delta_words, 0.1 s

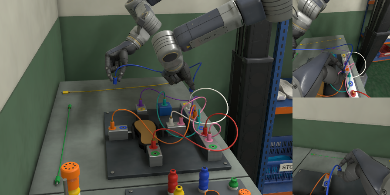R -108 385 1124, -2 83 -55, -100 -1 3, 2, tips 12 35 124, 17 59 125, 6 45 63, -10 43 56, -22 42 50. L 142 385 1048, 53 83 17, 29 1 -96, 2, tips 15 -35 124, 16 -59 125, 6 -45 63, -10 -43 56, -22 -42 51. Base. Camera 593, 0 38 93, 100 0 0

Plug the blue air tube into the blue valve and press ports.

R right 16 down 22 near 31 tipnear 6 close 2t503510497i501491497r500500500l500500500 L right 29 down 23 near 1 tipaway 1 cw 6 tipright 6 close 2t502492498i501507498m500500500r500500501l500500500 B500500500
